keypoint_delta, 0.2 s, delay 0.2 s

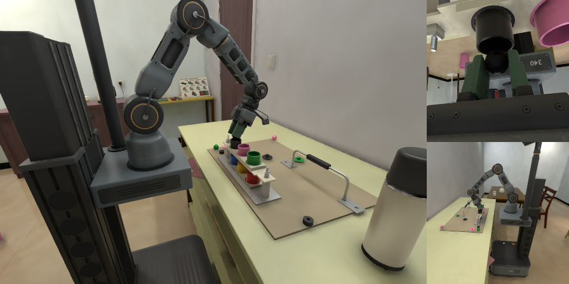R 79 261 741, -45 88 -15, 31 0 -95, 28. Base. Camera 1181, -1 37 93, 100 4 0

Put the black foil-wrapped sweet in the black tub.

R500507500502499497499500505 B500500500
